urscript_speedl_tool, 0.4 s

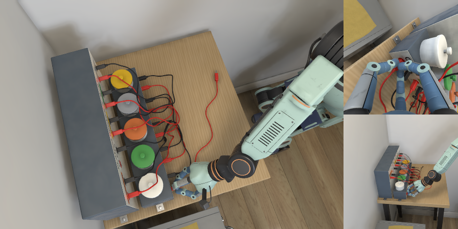R -5 978 105, -72 67 -21, -56 -37 74, 2, tips 0 -13 146, 1 0 139, -12 6 145. Camera 1026, -2 94 33, 100 2 0

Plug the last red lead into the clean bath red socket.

speedl(in_tool([-0.010, -0.005, -0.023, 0.00, 0.00, 0.00]), a=5)
rq_move(255)
set_thumb([0.003, -0.049, 0.028])
set_index([0.023, 0.013, 0.014])
set_middle([-0.054, 0.041, 0.042])
